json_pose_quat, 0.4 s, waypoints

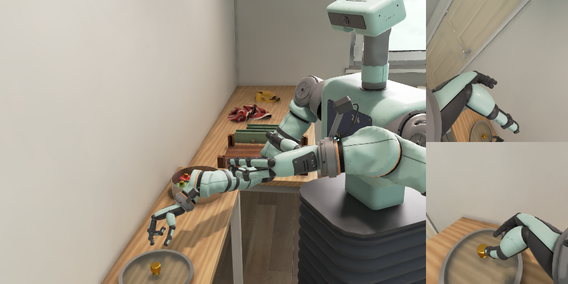R 603 -88 90, 35 63 -69, 88 -48 1, 15, tips 13 20 105, 13 59 106, 5 36 62. L 462 250 470, 40 -92 -1, -89 -39 23, 81, tips 13 10 103, 18 -89 104, 3 -89 105. Base. Camera 713 839 746, -27 -89 -37, -95 31 -6
{"right": {"position": [0.603, -0.088, 0.090], "rotation": [0.199, -0.790, -0.468, -0.342], "gripper": 0.015, "thumb": [0.013, 0.020, 0.105], "index": [0.013, 0.059, 0.106], "middle": [0.005, 0.036, 0.062]}, "left": {"position": [0.462, 0.250, 0.470], "rotation": [0.452, 0.635, -0.317, 0.541], "gripper": 0.081, "thumb": [0.013, 0.010, 0.103], "index": [0.018, -0.089, 0.104], "middle": [0.003, -0.089, 0.105]}, "base": [0.000, 0.000, 0.000]}

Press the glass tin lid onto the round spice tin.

{"right": {"position": [0.624, -0.061, 0.074], "rotation": [0.203, -0.786, -0.471, -0.345], "index": [0.013, 0.058, 0.106], "middle": [0.005, 0.037, 0.062]}, "left": {"position": [0.462, 0.250, 0.471], "rotation": [0.452, 0.635, -0.317, 0.540]}}
